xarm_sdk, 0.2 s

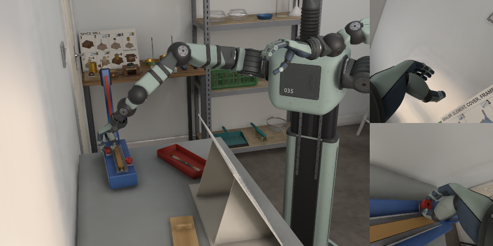R 509 -601 81, -1 0 -100, 9 -100 0, 18, tips 12 23 104, 19 54 105, 5 53 104, -8 34 50. L 435 3 452, 59 -50 -64, -49 40 -77, 49, tips 12 -8 104, 17 -70 105, 4 -70 105, -11 -71 102. Base. Camera 1567 433 755, -78 -50 -37, -53 85 -4
right.set_servo_cartesian([509.2, -601.0, 80.7, 179.9, 0.5, 4.9])
right.set_gripper_position(193)
right.move_thumb(11.6, 23.0, 103.7)
right.move_index(19.3, 54.4, 104.7)
right.move_middle(5.0, 53.3, 104.4)
right.move_ring(-8.1, 33.8, 49.7)
left.set_servo_cartesian([435.4, 2.9, 451.6, -129.7, -0.4, -129.8])
left.set_gripper_position(518)
left.move_thumb(12.4, -8.5, 104.1)
left.move_index(17.3, -70.1, 105.3)
left.move_middle(3.8, -70.3, 105.4)
left.move_ring(-10.7, -71.1, 102.1)
base.move(0.0, 0.0, 0.0)

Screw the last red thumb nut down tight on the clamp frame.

right.set_servo_cartesian([509.6, -601.3, 82.4, 179.5, 0.4, -2.2])
right.set_gripper_position(38)
right.move_thumb(15.6, 43.0, 96.7)
right.move_index(18.4, 45.2, 101.7)
right.move_middle(4.9, 45.8, 101.3)
right.move_ring(-8.1, 33.8, 49.0)
left.set_servo_cartesian([434.7, 2.6, 451.9, -129.6, -0.2, -129.8])
left.set_gripper_position(522)
left.move_thumb(12.5, -8.3, 104.1)
left.move_index(17.3, -70.3, 105.3)
left.move_middle(3.8, -70.5, 105.4)
left.move_ring(-10.7, -71.3, 102.1)
base.move(0.1, 0.1, 0.0)
